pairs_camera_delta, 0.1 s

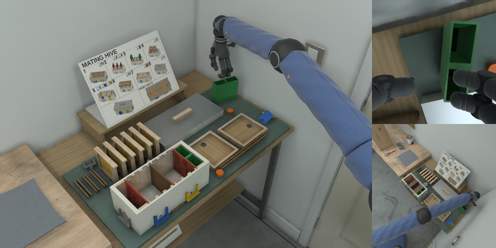R 166 -256 1841, 2 75 66, 42 59 -69, 43, tips 0 -34 158, 15 32 160, -15 32 160. Base. Camera 1189, -1 -75 -66

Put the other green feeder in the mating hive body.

position x=-1 y=-1 z=+0 rotation rx=+0.7 ry=-0.2 rz=-0.2 grip=-1 thumb thumb_x=+0 thumb_y=-1 thumb_z=+0 index index_x=+0 index_y=+0 index_z=+0 middle middle_x=+0 middle_y=+0 middle_z=+0 | base forward=+0 left=+0 turn_left=+0.0
